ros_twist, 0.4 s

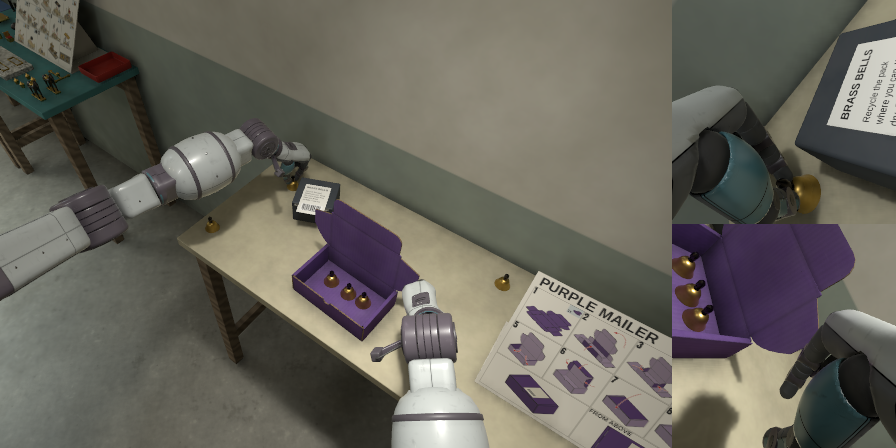R 752 -192 930, 34 -17 -92, 71 70 13, 20, tips 21 30 153, 23 86 155, 9 54 93. L 958 410 839, 4 20 -98, -98 18 -1, 0, tips 21 -45 153, 24 -72 155, 9 -55 83. Base. Camera 224 -346 1809, 52 41 -75, 64 -76 3

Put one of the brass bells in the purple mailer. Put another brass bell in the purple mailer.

right_twist: {linear: {x: 0.217, y: -0.038, z: 0.001}, angular: {x: 0.13, y: 0.00, z: -0.66}}
right_gripper: {position: 0.019}
right_thumb: {thumb_x: 0.000, thumb_y: 0.000, thumb_z: 0.000}
right_index: {index_x: 0.000, index_y: 0.000, index_z: 0.000}
right_middle: {middle_x: 0.000, middle_y: 0.000, middle_z: 0.000}
left_twist: {linear: {x: 0.001, y: 0.000, z: 0.035}, angular: {x: 0.00, y: 0.00, z: 0.00}}
left_gripper: {position: 0.000}
left_thumb: {thumb_x: 0.000, thumb_y: 0.008, thumb_z: 0.002}
left_index: {index_x: 0.001, index_y: -0.007, index_z: 0.003}
left_middle: {middle_x: 0.000, middle_y: -0.003, middle_z: -0.006}
cmd_vel: {linear: {x: 0.000, y: 0.000}, angular: {z: 0.000}}
